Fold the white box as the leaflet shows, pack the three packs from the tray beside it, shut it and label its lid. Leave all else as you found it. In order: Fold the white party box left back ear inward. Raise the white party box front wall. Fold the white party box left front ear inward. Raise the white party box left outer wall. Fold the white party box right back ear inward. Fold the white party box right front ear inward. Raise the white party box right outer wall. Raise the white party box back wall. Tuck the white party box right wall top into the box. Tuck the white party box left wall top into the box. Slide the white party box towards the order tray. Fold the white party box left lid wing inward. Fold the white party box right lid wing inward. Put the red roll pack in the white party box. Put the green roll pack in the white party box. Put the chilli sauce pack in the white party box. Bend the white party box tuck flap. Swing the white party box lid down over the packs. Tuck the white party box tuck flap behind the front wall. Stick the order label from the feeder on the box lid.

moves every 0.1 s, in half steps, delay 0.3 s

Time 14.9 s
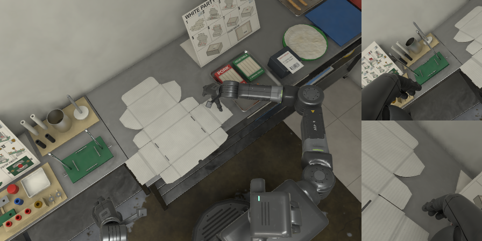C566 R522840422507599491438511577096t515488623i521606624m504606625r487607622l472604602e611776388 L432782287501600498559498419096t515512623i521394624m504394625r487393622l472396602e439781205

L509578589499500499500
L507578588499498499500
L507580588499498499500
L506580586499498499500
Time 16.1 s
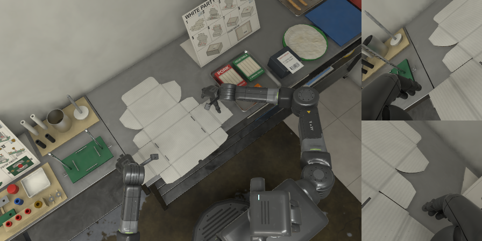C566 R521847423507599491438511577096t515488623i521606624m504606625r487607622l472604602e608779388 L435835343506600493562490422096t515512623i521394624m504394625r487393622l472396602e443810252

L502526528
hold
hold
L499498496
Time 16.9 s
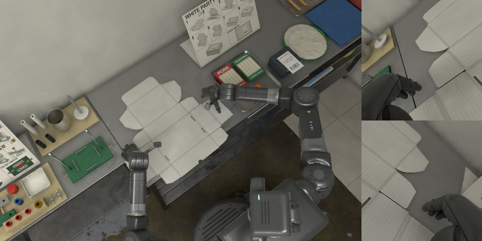C566 R521847423507599491438511577096t515488623i521606624m504606625r487607622l472604602e608779388 L436847355507599492562490422096t515512623i521394624m504394625r487393622l472396602e448814263

hold
hold
L501498499
hold
R499504499 L500504500
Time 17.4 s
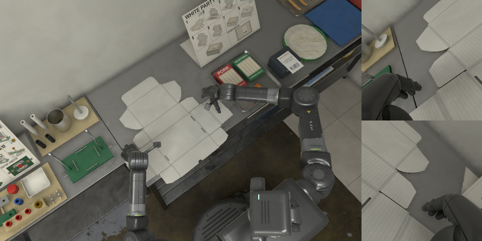C566 R521847423507599491438511577096t515488623i521606624m504606625r487607622l472604602e608779388 L436846355507599492562490422096t515512623i521394624m504394625r487393622l472396602e448814263

R499524499 L499524499
R499542499 L499542499
R500540497 L500540497
R500524497 L500526497
L501510499
R501502496
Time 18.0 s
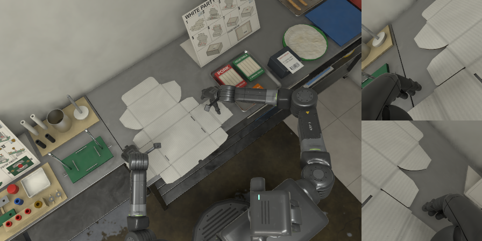C566 R521851423507599491438511578096t515488623i521606624m504606625r487607622l472604602e607782388 L435851355507599492562489422096t515512623i521394624m504394625r487393622l472396602e449816262

hold
hold
hold
hold
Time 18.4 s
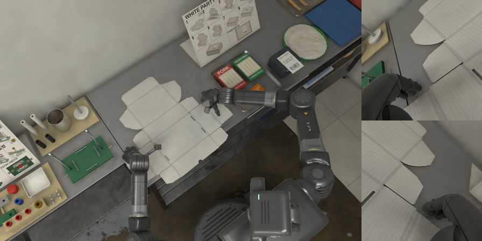C566 R521855423507599491438511577096t515488623i521606624m504606625r487607622l472604602e606783387 L435855355507599492562490422096t515512623i521394624m504394625r487393622l472396602e450817262

hold
L503496497
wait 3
R501502499 L500504500
R501508499 L500510500
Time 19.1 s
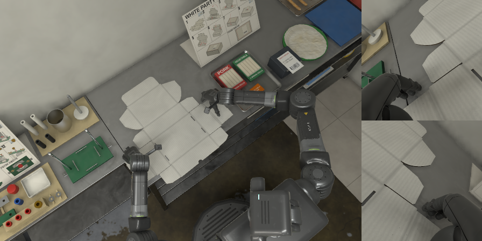C566 R520855423507599491438511577096t515488623i521606624m504606625r487607622l472604602e606783387 L436855355507599492562490422096t515512623i521394624m504394625r487393622l472396602e450817262

L501508499
R501504499
hold
hold
hold
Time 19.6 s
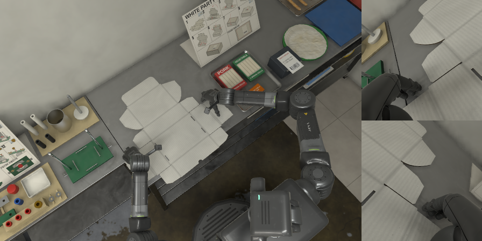C566 R521856423506599492438510578096t515488623i521606624m504606625r487607622l472604602e606784387 L436856355506600492562490422096t515512623i521394624m504394625r487393622l472396602e451817262

R506504492 L506502492
R513502485m500502500 L512500486
R517502475499502499500 L514500478499502499500
R520502466 L517500472
R525502454499502499500m500498501 L518500463499502499500m500503501
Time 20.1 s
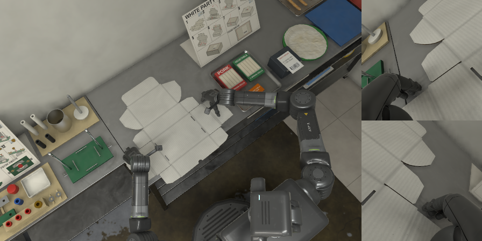C566 R521856423506600492438510578096t515488623i521606624m504608625r487607622l472604602e607784387 L436856355506600493562490422096t515512623i521394624m504392625r487393622l472396602e451817261

R531502442499504499500m500497501 L518500458499504499500
R532502438499504499500e533496496 L518500452499504499500m500503501
R531502440499504499500m500496501 L518500455499504499500m500503501
R525502451497504497500m500496501 L515500463499504499500m500503501
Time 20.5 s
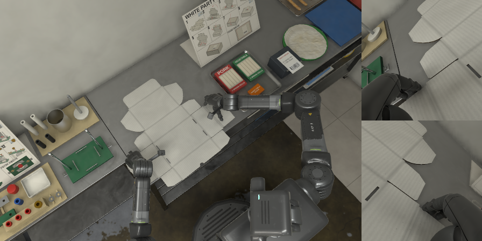C566 R525856416506600492439510579096t515488623i521606624m504609625r487607622l472604602e612784387 L439856349506600492561490421096t515512623i521394624m504392625r487393622l472396602e450818256

R516500465m500496501 L509500475
R506494486i500499500 L502492490m500503501
R499482499m501496501 L496482501
R499460501 L497460503m500501500e487482510
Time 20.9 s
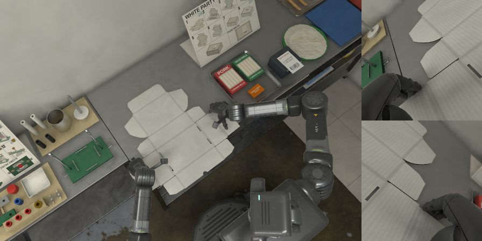C566 R530856406506600492441510580096t515488623i521606624m504608625r487607622l472604602e618784386 L442856341506600492559490420096t515512623i521394624m504393625r487393622l472396602e449819248

R503446494i500501500m500501500 L504444496m500499499
R507458493m499502499 L506456492m500498499
hold
hold
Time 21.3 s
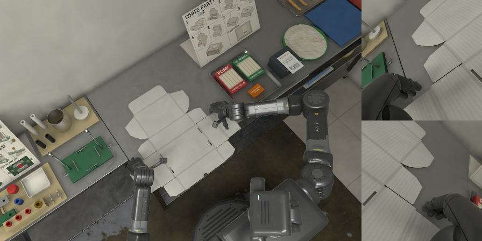C566 R530849405507599491441511580096t515488623i521606624m505604626r487607622l472604602e619781386 L442849341506599492559489420096t515512623i521394624m504395626r487393622l472396602e447816248

Rm500501500
R499498499
hold
hold
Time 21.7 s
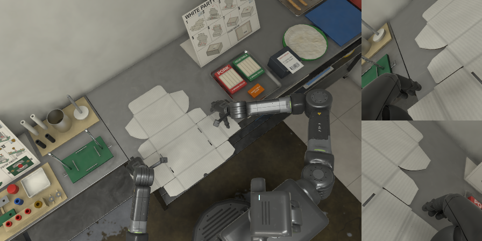C566 R531847404507599491441511580096t515488623i521606624m504606625r487607622l472604602e620780386 L443847340506599491559489420096t515512623i521394624m504394625r487393622l472396602e447816248

hold
R500496497
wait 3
Rm500499500
Ri498500500m500483499r500492501l500499501
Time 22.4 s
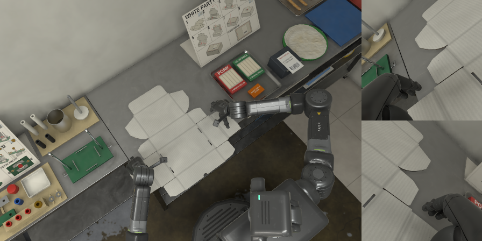C566 R530847404507599491441511580096t515488623i521606624m504607625r487607622l472604602e620780386 L443847340506599491559489420096t515512623i521394624m504394625r487393622l472396602e447816248

Ri496500500m501456487r500462496l502480507
Ri495500500m502443463r502437471l505448498
Rm502459455r502447450l507438471
Rm502482468r502474452l505459452
Rr501496473l502486462
Rm500498493l500500483
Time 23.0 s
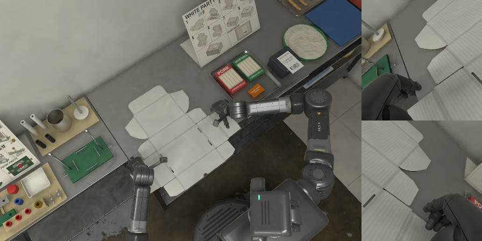C566 R530847404507599491441511580076t515488623i517606624m505552601r488553606l475565607e620780386 L443847340506599491559489420096t515512623i521394624m504394625r487393622l472396602e447816248

hold
Rm500500496r500500499l500501498 Lm500501500
Rr500500499l501501499 Li498500500m500515500r500508501l500501501
Rl501501499 Li496500500m500547485r500538496l502520507
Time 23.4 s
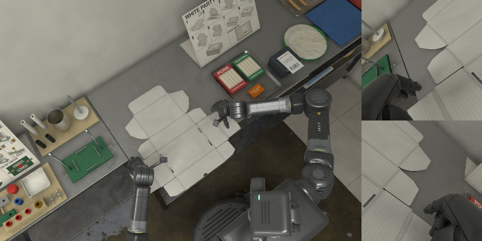C566 R530847404507599491441511580071t515488623i516604624m506543576r490540567l478538562e620780386 L443847340506599491559489420096t515512623i521394624m504394625r487393622l472396602e447816248

Li495500500m501555465r502563471l505552498
Li496500500m502541453r502553450l507562471
Lm502517465r502526452l505541452
Lm501505483r501505473l502514462
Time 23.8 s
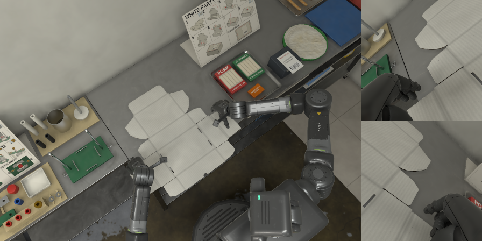C566 R530847404507599491441511580071t515488623i516604624m506544574r490540566l479539560e620780386 L443847340506599491559489420093t515512623i519394624m504415623r487407623l472401605e447816248

Ll500500483
hold
R497500489500498500500t500505501i499495501 L494498494501510501500t500495502i500511502m500500499r500499499l501499498
R491502470500492500500t500511501i499489501 L483498486504524501500t500489502i500516501r500499499
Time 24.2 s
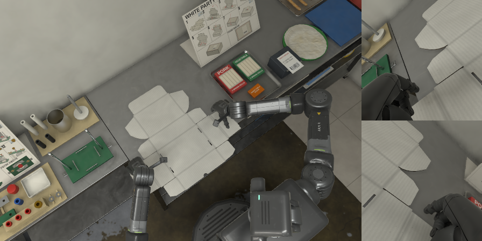C566 R530847404507599491441511580071t515488623i516604624m506544574r490540566l479539560e620780386 L443847340506599491559489420072t515512623i515394624m506456576r490460569l478462565e447816248

R485502456500486500500t500512501i500488500 L471500478507534502500t500489501i500515497
R482500450500484500500t500511500 L466500477507536502500t500489500i500512490l500500499
R481502452500484500500t500510494i500492490 L466500480508538503500t500491496i501511483
R482504453500484500500t500512487i501489483 L469500483508538503500t500490490i500504492
